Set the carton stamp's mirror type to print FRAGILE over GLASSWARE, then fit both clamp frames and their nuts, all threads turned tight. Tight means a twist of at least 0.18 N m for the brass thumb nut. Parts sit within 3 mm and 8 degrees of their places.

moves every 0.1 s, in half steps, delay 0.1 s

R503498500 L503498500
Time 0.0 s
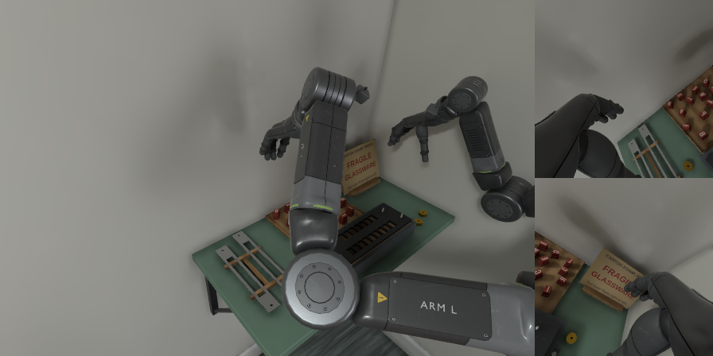C533 R604615462500600500447500585096t515488623i521606624m504606625r487607622l472604602e658629420 L514592406500600500553500415096t515512623i521394624m504394625r487393622l472396602e517588321

R503492500 L504490498
R504476498e498480496 L504476498e505494509
R504458498502500501500e499462492 L504458498502500501500e512484514
R504446498e499448492 L504446498e515474517
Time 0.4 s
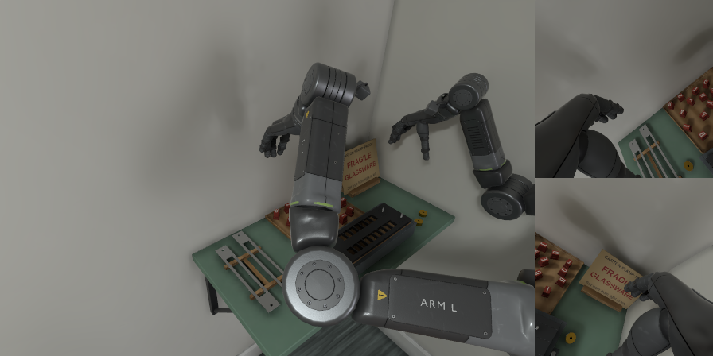C533 R604611462500600500447500585096t515488623i521606624m504606625r487607622l472604602e657627420 L514589406500600500553500415096t515512623i521394624m504394625r487393622l472396602e518588322

R504450498e501448493 L504448498e513470516
R501450498e499448494 L503450500e512466514
R502458501e501454493 L503456500e511466509
R502460501e501456493 L503458500e509468507
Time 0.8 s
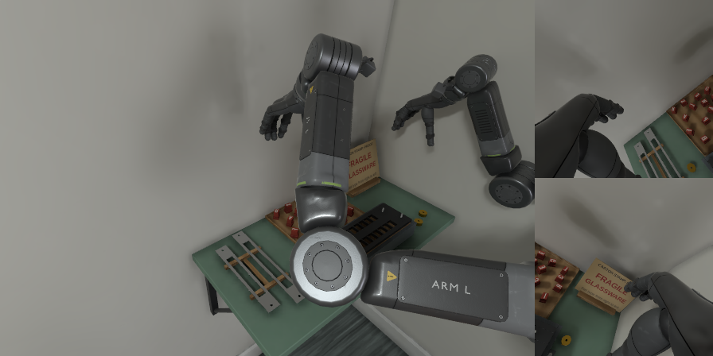C533 R604601462500600501447499585096t515488623i521606624m504606625r487607622l472604602e657616419 L514578405500600500553500415096t515512623i521394624m504394625r487393622l472396602e520581324

R503462500e502458494 L503460500e509470507
R503464500e502460494 L502464501e510472510
R503474500e505468491 L502474501e509480507
R503488500e502482491 Le507494508
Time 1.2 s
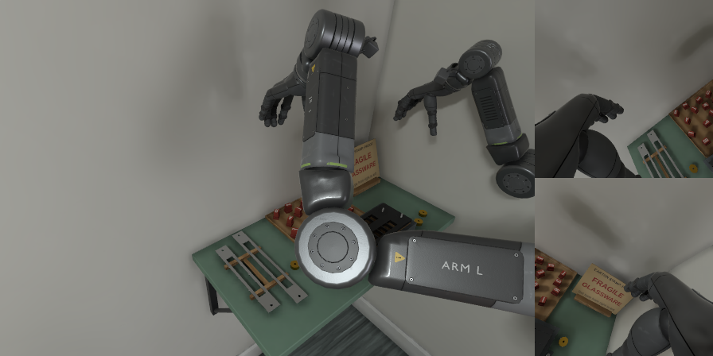C533 R604593462500600501447499585096t515488623i521606624m504606625r487607622l472604602e658607418 L514571406500600500553500415096t515512623i521394624m504394625r487393622l472396602e522575326

hold
hold
R503496500500500500500 L504494498500500500500
hold
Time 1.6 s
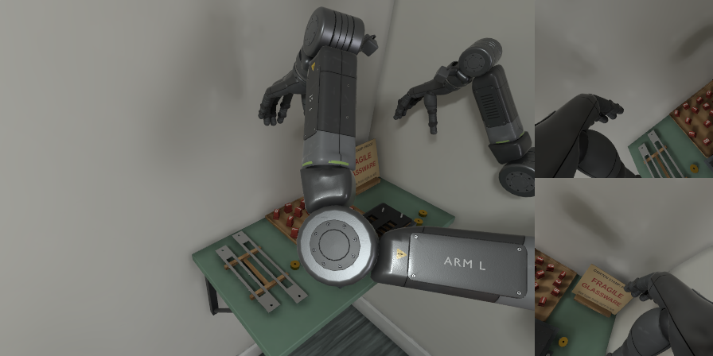C533 R603593462500600500447500585096t515488623i521606624m504606625r487607622l472604602e658605416 L514571406500600500553500415096t515512623i521394624m504394625r487393622l472396602e523574327

hold
B502505501
B504514502
B507524504
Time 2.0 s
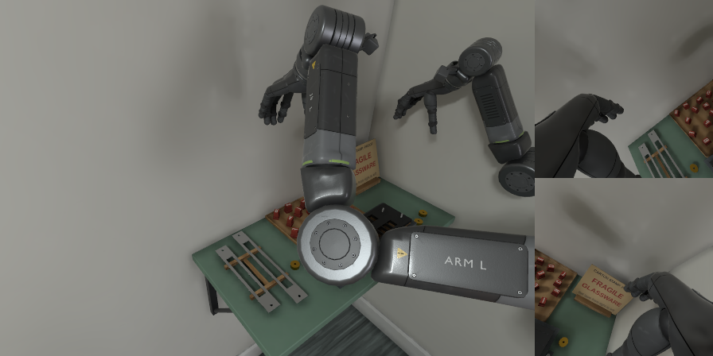C533 R603593462500600500447500585096t515488623i521606624m504606625r487607622l472604602e657605416 L513570405500600500553500415096t515512623i521394624m504394625r487393622l472396602e523574326

B509534506
B512541507
B514548508
R501496496500500500500 B515553509
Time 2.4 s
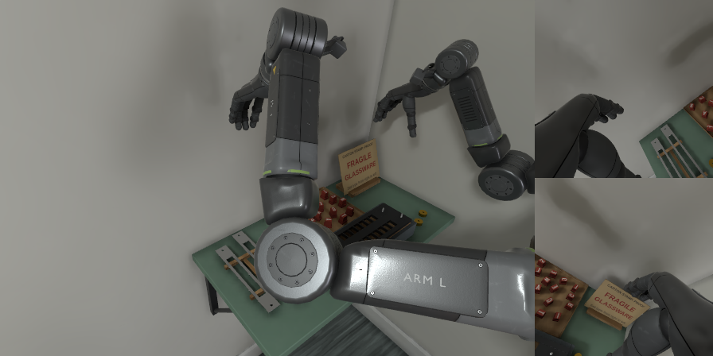C533 R584593457500600500446500584096t515488623i521606624m504606625r487607622l472604602e642605412 L496570398500600500554500416096t515512623i521394624m504394625r487393622l472396602e509574320

B516557509
L504496498 B517559510
B517560510
B516559510
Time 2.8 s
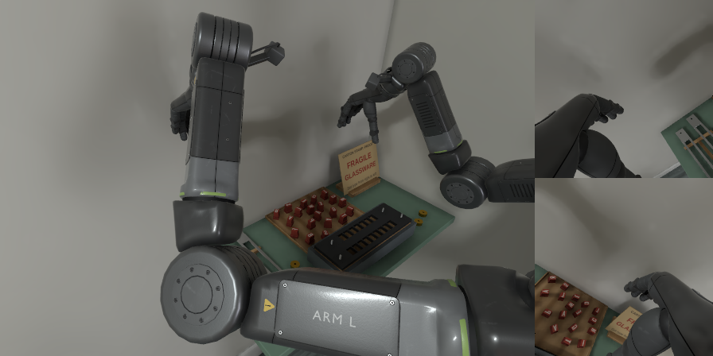C533 R556593447500600500443500582096t515488623i521606624m504606625r487607622l472604602e616605405 L470570387500600500557500418096t515512623i521394624m504394625r487393622l472396602e486574310

B516556509
B515552509
B514547508
B512541507
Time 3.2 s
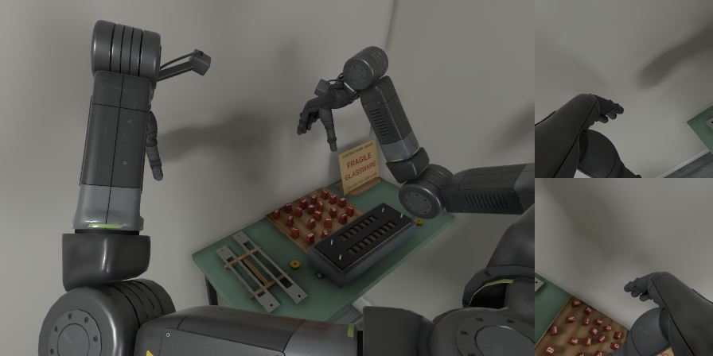C533 R529593438500600500441500581096t515488623i521606624m504606625r487607622l472604602e590605397 L444571375500600500559500419096t515512623i521394624m504394625r487393622l472396602e462574298

B509533506
B507524504
B504515502
hold
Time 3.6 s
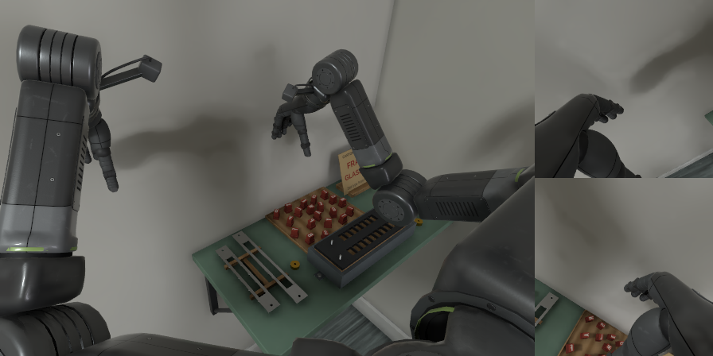C533 R514593432500600500440500580096t515488623i521606624m504606625r487607622l472604602e574605392 L430571368500600500560500420096t515512623i521394624m504394625r487393622l472396602e448574291

hold
hold
hold
hold
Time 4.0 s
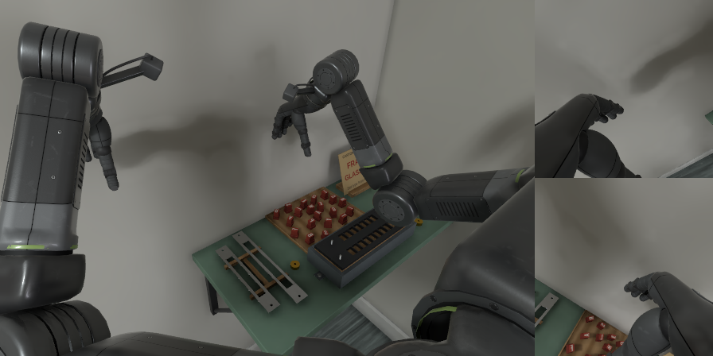C533 R515593432500600500440500580096t515488623i521606624m504606625r487607622l472604602e573605392 L431570368500600500560500420096t515512623i521394624m504394625r487393622l472396602e447574291

hold
hold
hold
hold
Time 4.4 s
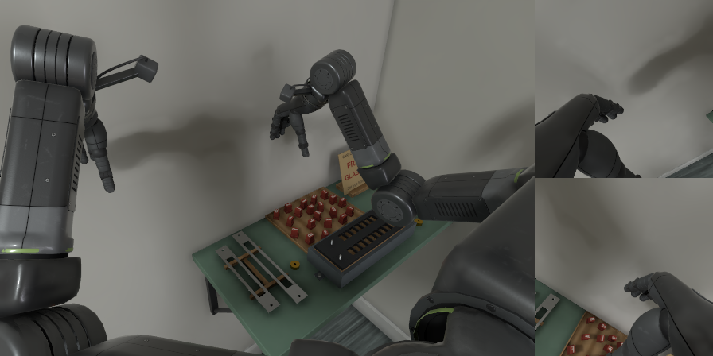C533 R514593432500600500440500580096t515488623i521606624m504606625r487607622l472604602e572605392 L430571368500600500560500420096t515512623i521394624m504394625r487393622l472396602e447574290

hold
R501496499501500501500
R497488500506500503500e506494508 L501498499
R493480499511500503500e512490517
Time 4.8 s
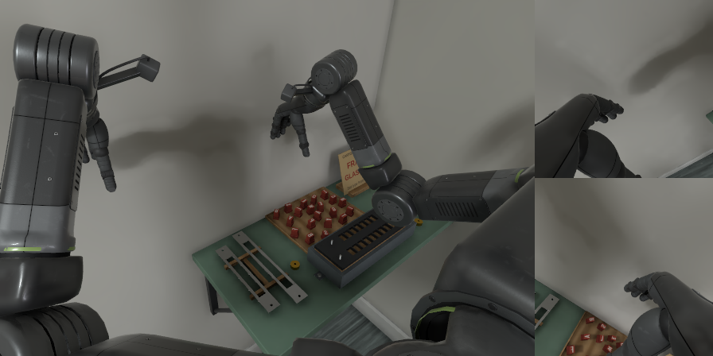C533 R514592432499600501440499580096t515488623i521606624m504606625r487607622l472604602e572605392 L430570368500600500560500420096t515512623i521394624m504394625r487393622l472396602e446574290

R492472500517500505500e519486524
R487466499520498508500e526482531
R484466493521498509500e532476536
R483472489523496508500e539472540
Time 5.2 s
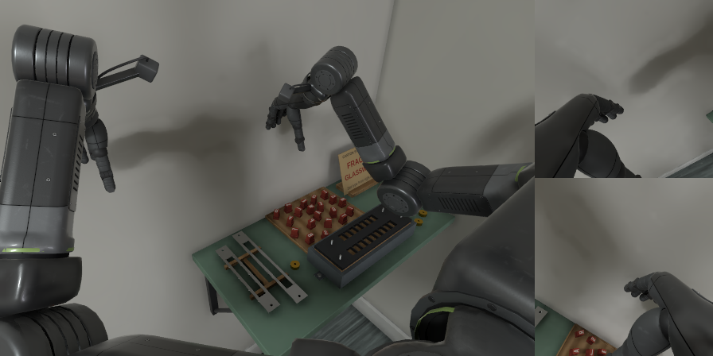C533 R511587432496599514440487579096t515488623i521606624m504606625r487607622l472604602e576602396 L430570368500600500560500420096t515512623i521394624m504394625r487393622l472396602e446574290

R483480483523494508500e546468542
R484492479520492508500e553464543
R488510475516490507500e559462543
R495528473511490503500e563460541
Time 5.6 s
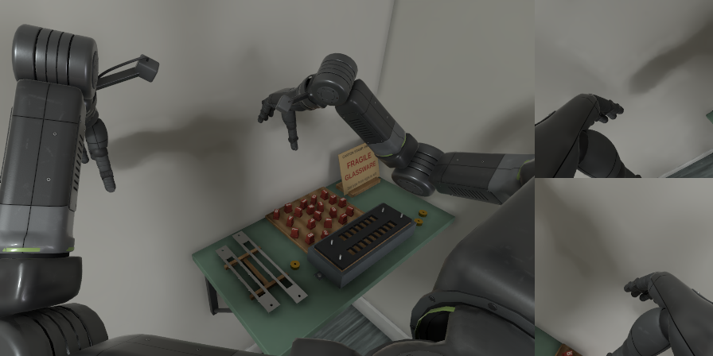C533 R506584429489595529437471572096t515488623i521606624m504606625r487607622l472604602e586596405 L430570368500600500560500420096t515512623i521394624m504394625r487393622l472396602e446574290

R508548474504490501500e567458537
R521564476499492499500e573458531
R535578478491494495500e573458525
R546586481484498493500e575458523
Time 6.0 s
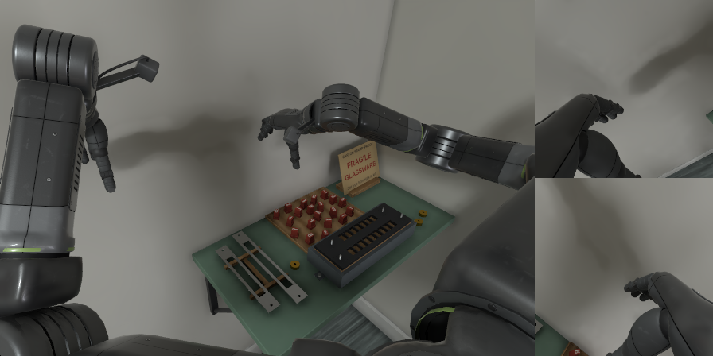C533 R508595424488594531433469567096t515488623i521606624m504606625r487607622l472604602e600587413 L430570368500600500560500420096t515512623i521394624m504394625r487393622l472396602e446574290

R559592485480502492500e572462517
R568588484479506493500e568466510
R570582484477508492500e565468507
R570574484477510492500e555472503
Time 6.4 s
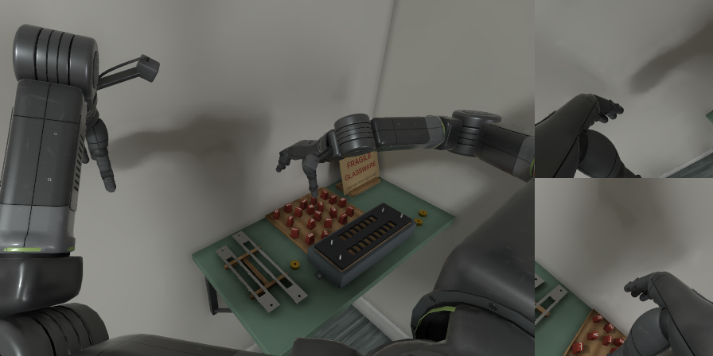C533 R521615420494598518433483572096t515488623i521606624m504606625r487607622l472604602e615579416 L430570368500600500560500420096t515512623i521394624m504394625r487393622l472396602e446574290

R565562485479510493500e545480499
R556548488483510495500e538482498
R544536489486508495500e530488498
R530522492490506496500e520490500
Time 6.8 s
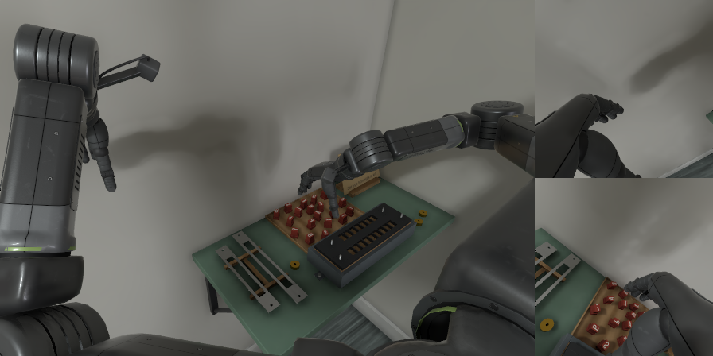C533 R534628417499600504438496578096t515488623i521606624m504606625r487607622l472604602e626574416 L430570368500600500560500420096t515512623i521394624m504394625r487393622l472396602e446574290

R517512494e508494500
hold
R501498499500500500500
hold
hold
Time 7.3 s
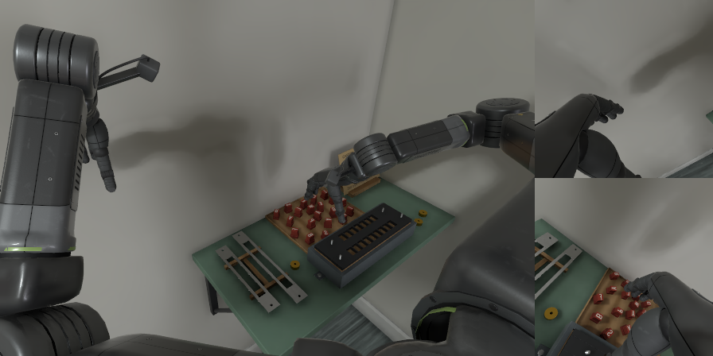C533 R536630416500600500440500580096t515488623i521606624m504606625r487607622l472604602e628573416 L430570368500600500560500420096t515512623i521394624m504394625r487393622l472396602e446574290

hold
hold
R501496499
hold
hold
R503496497
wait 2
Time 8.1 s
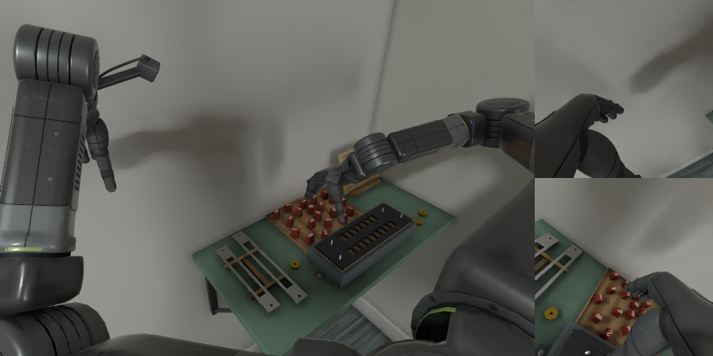C533 R536630416500600500440500580096t515488623i521606624m504606625r487607622l472604602e628573416 L430570368500600500560500420096t515512623i521394624m504394625r487393622l472396602e446574290

Ri499500500m500495500r500499500
Ri497500500m500471496r500482501l500495503
Ri495500500m501446477r501452490l503467506
Ri495500500m502446460r502437461l507440489
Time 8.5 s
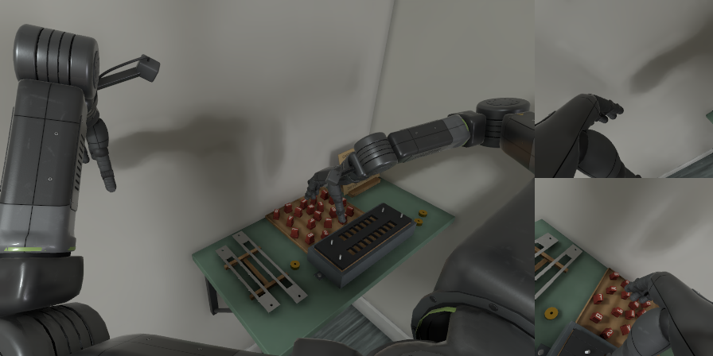C533 R537630416500600500440500580094t515488623i519606624m504589624r488597623l472602604e628573416 L430570368500600500560500420096t515512623i521394624m504394625r487393622l472396602e446574290

Rm502467454r502454449l507441461
Rm501488470r502480458l502468454
Rm500499488r501497482l501493468
Rm500499496l501501490
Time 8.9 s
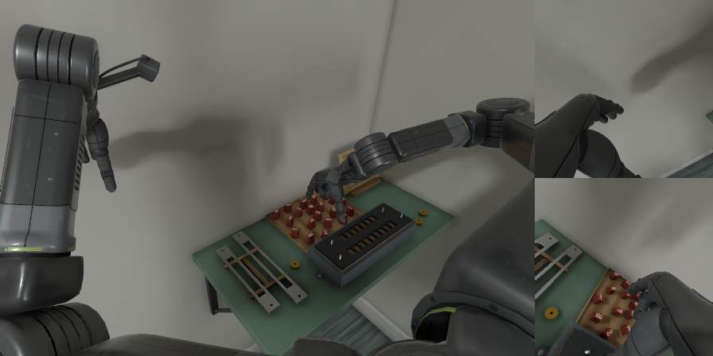C533 R537630416500600500440500580072t515488623i515605624m506544576r490540572l478538567e628573416 L430570368500600500560500420096t515512623i521394624m504394625r487393622l472396602e446574290

Rr500500495l501500495
hold
Rr500500498l500500498
Rr500500499
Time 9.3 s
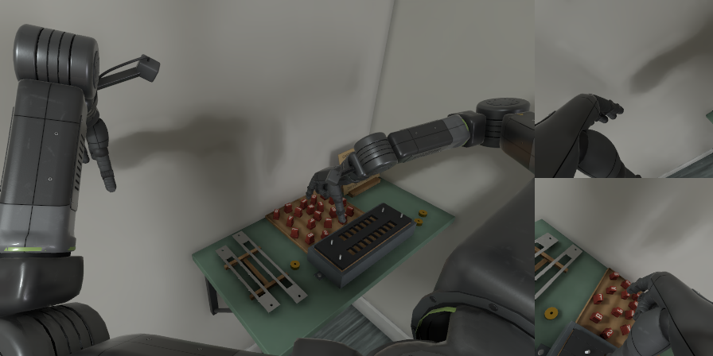C533 R537630416500600500440500580072t515488623i515605624m506543574r490540566l479539560e628573416 L430570368500600500560500420096t515512623i521394624m504394625r487393622l472396602e446574290

R499502501500498500500t500505502i500489502
R493510507503492497500t500511502i500483502
R482524516506480494500t500511501i500484501
R471540527508468491500t500512500i500489500
R463552536514458488500t500510500i500489500
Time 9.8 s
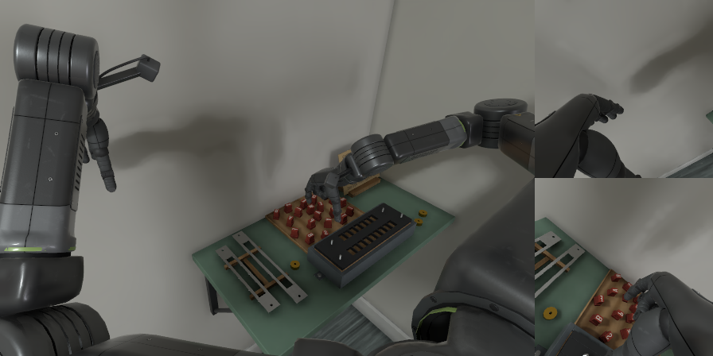C533 R535632418503600502434500575055t515497625i515590626m506543574r490540566l479539560e627573416 L430570368500600500560500420096t515512623i521394624m504394625r487393622l472396602e446574290

R457560542517450488500t500511500i500488500
R458564540518450490500t500512500i500489500
R461564538517454491500t500510500i500488500e459514499
R468562530514462494500t500510500i500495500e462512499
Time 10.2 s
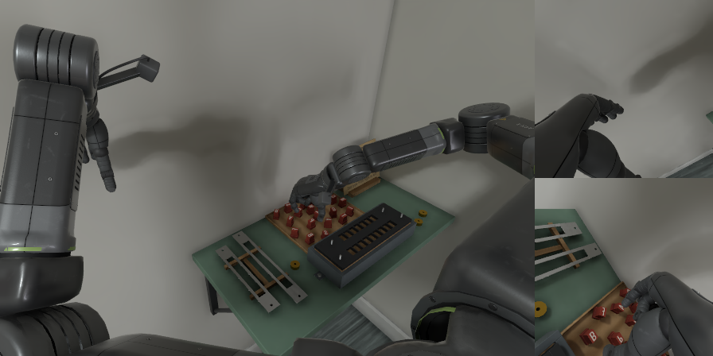C533 R526645427509599515413500550035t515510625i515577626m506543574r490540566l479539560e620577417 L430570368500600500560500420096t515512623i521394624m504394625r487393622l472396602e446574290

R478558520511472497500t500509500i500494500
R490548510507484498500t500509500i500496500
R497530503t500502499i500494499
R501514501t501512497i502484496m500500498r500501498l500501498
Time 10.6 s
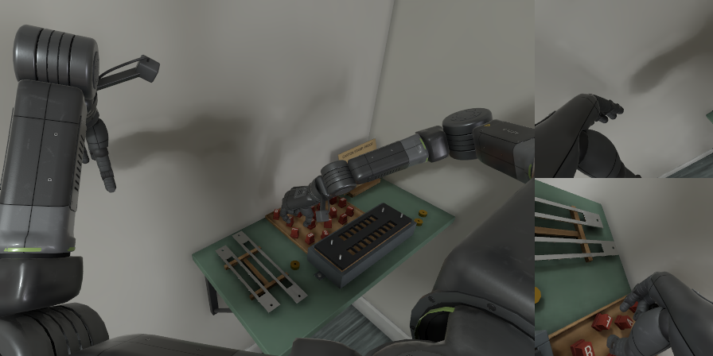C533 R521657432508597524405501530020t515521625i515569626m506543574r490540566l479539560e613580416 L430570368500600500560500420096t515512623i521394624m504394625r487393622l472396602e446574290

Rt500503500i500499500m500501500r500501500l500501500
Rt500507499i500495499r500500499l500500499
R501498499t501513497i501491497m500500498r500500497l500500498
Rt499499501i499505501m500500501r500500501l500500501
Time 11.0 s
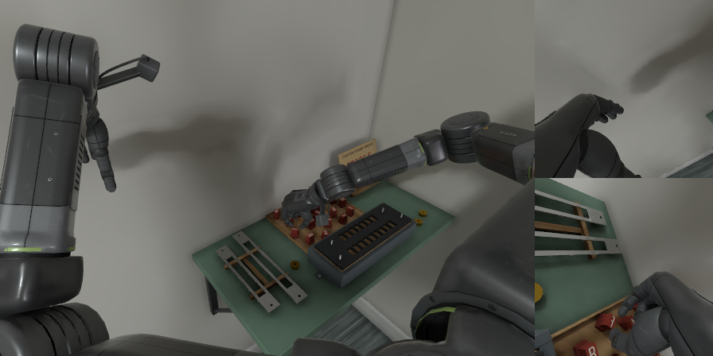C533 R521660432508597525405500530011t516528624i516563625m506544573r490540566l478539559e613581416 L430570368500600500560500420096t515512623i521394624m504394625r487393622l472396602e446574290

R500502500r500500501
R497506503500498503500l500500502
R496512504
R499518501l501500500
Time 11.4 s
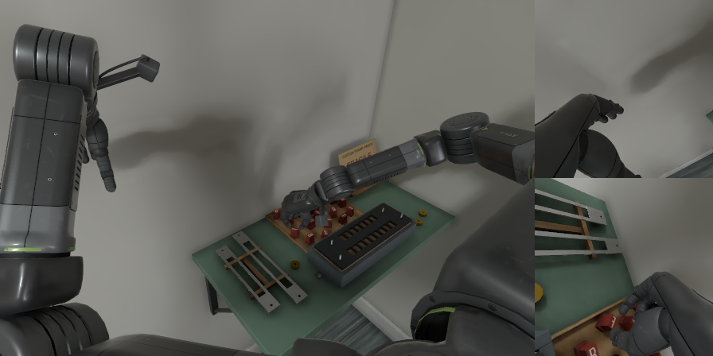C533 R520661433507597524404500530012t515528624i515566625m506544574r490540566l478539560e613582416 L430570368500600500560500420096t515512623i521394624m504394625r487393622l472396602e446574290

R501522499
R501520499
R501512499
hold
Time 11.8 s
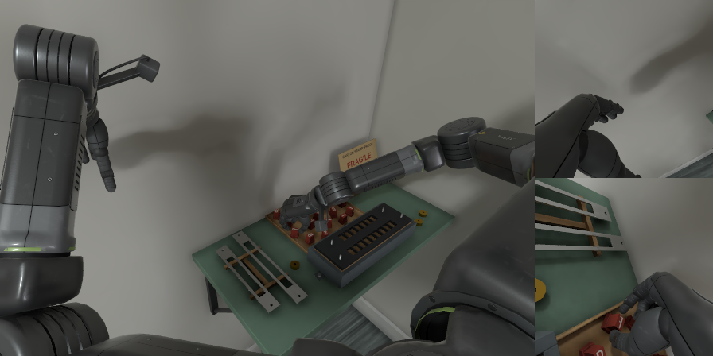C533 R520665433507597524404499529014t515527625i515567626m506544574r490540566l479539560e612585415 L430570368500600500560500420096t515512623i521394624m504394625r487393622l472396602e446574290

hold
hold
Rt500507500i500494500
hold
Ri500494500
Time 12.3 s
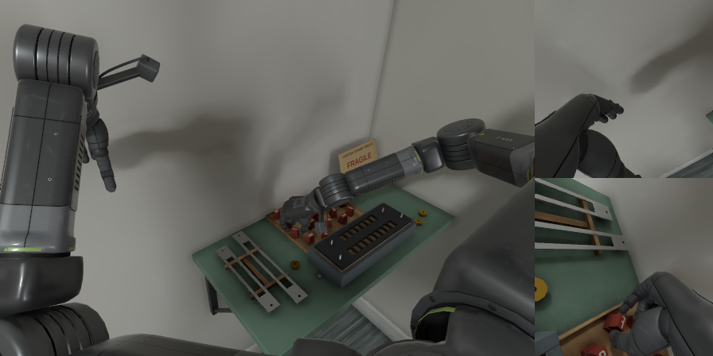C533 R520666433507597524404499529013t515527625i515566626m506544574r490540566l479539560e612585415 L430570368500600500560500420096t515512623i521394624m504394625r487393622l472396602e446574290

Rt500504500i500496500
Rt501506498i501493498m500500499l500500499
R500496500t501511496i502488496m500500497r500500497l500500497
R500484500t502516494i503485494
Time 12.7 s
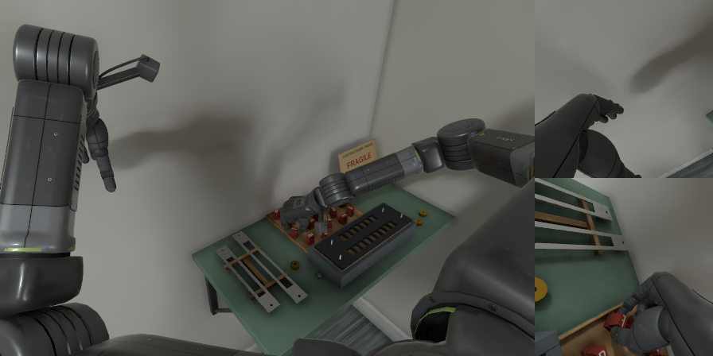C533 R520666433507597524404499529006t515532625i515562626m506544574r490540566l479539559e612585415 L430570368500600500560500420096t515512623i521394624m504394625r487393622l472396602e446574290

R501466499m500500497r500500497
R507440498500502500500i502486495m500500497r500500497l501500498e513462510
R514420500499504499500m500500497l501501498
R538412503496512499500m500500497r500500497l501501498
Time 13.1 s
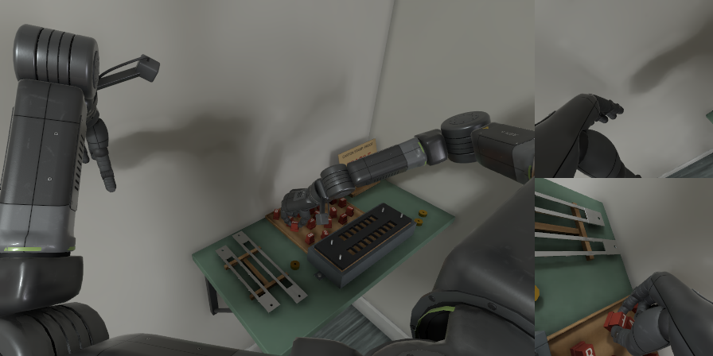C533 R521657433507597525405499530005t515533624i516561625m506544570r490540562l479539556e613581416 L430570368500600500560500420096t515512623i521394624m504394625r487393622l472396602e446574290

R561418506494520497500m500500497r500500497l500500498
R585436510491526497500
R603460511489530497500m500500497r500501497l500500498
R612480510487534499500e587480484
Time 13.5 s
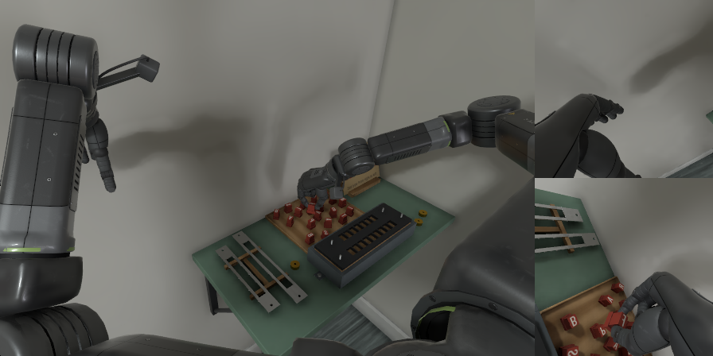C533 R535642434512598518410502544005t515533624i515561625m506544567r490540559l479540554e625572417 L430570368500600500560500420096t515512623i521394624m504394625r487393622l472396602e446574290

R611492512489534500500e584484478
R612498513490536499500m500500497r499501499l500501498e583484474
R611500512487534499500
R606502511489532500500
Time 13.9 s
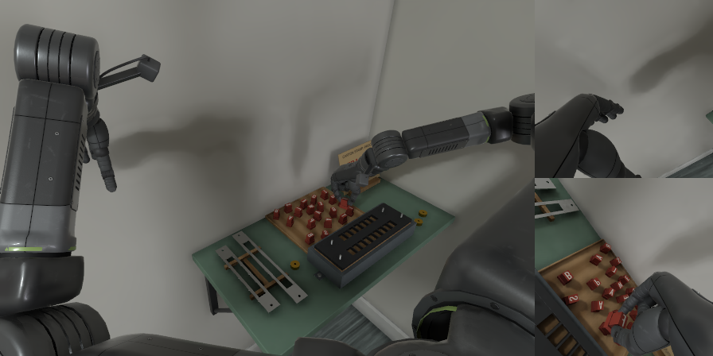C533 R558641437515599507424507565005t515533624i515561625m506544564r490541557l479541552e644569412 L430570368500600500560500420096t515512623i521394624m504394625r487393622l472396602e446574290

R598508508489530500500m500501499r500501499l500501499
R575524506492522500500
R551540505494516500500
R526542502
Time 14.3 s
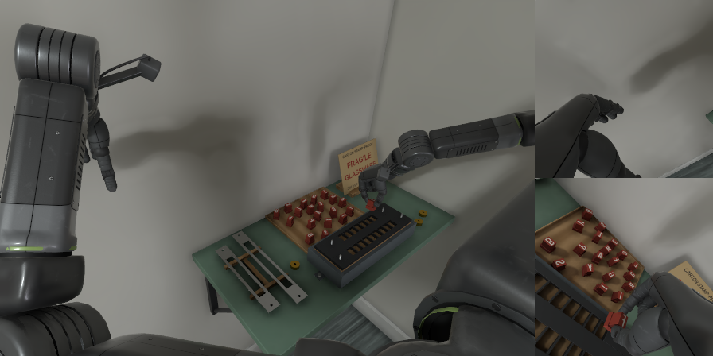C533 R577645438514599497438512577005t515533624i515561625m507545562r490542556l478542551e658567405 L430570368500600500560500420096t515512623i521394624m504394625r487393622l472396602e446574290

R508530500
R499514499
hold
R500498497
